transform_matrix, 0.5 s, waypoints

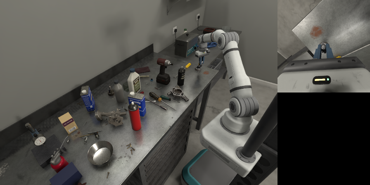R 592 -394 100, -8 -5 -100, 33 94 -7, 15. Base. Camera -107 782 853, 65 -41 -64, -60 -79 -10
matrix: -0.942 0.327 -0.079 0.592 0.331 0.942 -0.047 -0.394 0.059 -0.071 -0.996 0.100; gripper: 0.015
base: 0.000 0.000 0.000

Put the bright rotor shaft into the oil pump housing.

matrix: -0.975 -0.059 -0.215 0.509 -0.033 0.992 -0.122 -0.277 0.220 -0.112 -0.969 0.205; gripper: 0.001
